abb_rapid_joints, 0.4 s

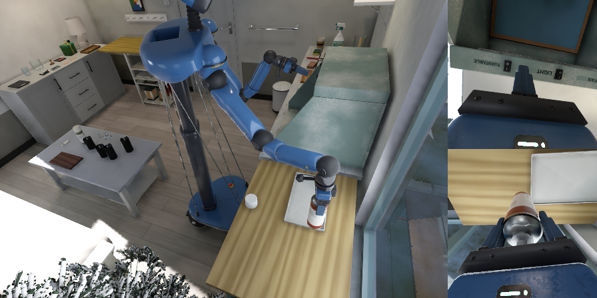R joints 58 52 56 0 -109 -38, 413 -742 1116, 0 0 -100, 34 94 0, 67. L joints -24 24 128 6 -83 -3, 596 -37 1333, 81 -46 -36, 50 87 0, 0. Torso joints 801. Base. Camera 65 -1308 1993, 0 75 -66, 99 -11 -12
T_ROB_R: MoveAbsJ [57.7,52.3,56.5,0.1,-108.8,-37.6], vmax, fine, tool0;
T_ROB_R: g_MoveTo 67.3;
T_ROB_L: MoveAbsJ [-23.8,24.5,127.5,5.6,-83.2,-2.9], vmax, fine, tool0;
T_ROB_L: g_MoveTo 0.0;
Set_torso [801.4];
Set_base [0.0,0.0,0.0];

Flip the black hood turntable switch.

T_ROB_R: MoveAbsJ [57.7,52.4,56.7,0.1,-109.0,-37.6], vmax, fine, tool0;
T_ROB_R: g_MoveTo 57.6;
T_ROB_L: MoveAbsJ [-26.7,25.2,126.1,3.0,-82.4,-1.6], vmax, fine, tool0;
Set_base [0.0,-0.1,0.0];
